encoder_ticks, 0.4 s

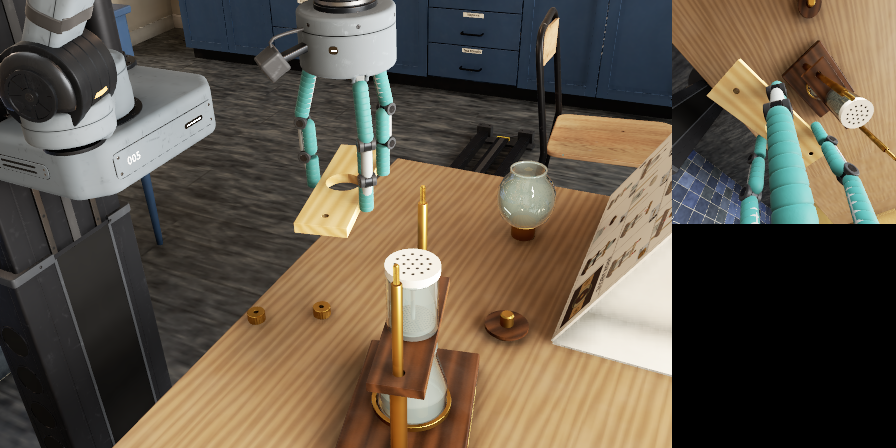R joints 48 -64 18 101 -20 72 -106, 494 -18 257, 0 0 -100, 98 22 0, 81. Torso joints 834. Camera 835 -647 638, -43 74 -52, 88 48 -6
2593,1316,2252,3195,1823,2868,837,81,834

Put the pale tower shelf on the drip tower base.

2610,1446,2262,3069,1765,3015,635,71,834
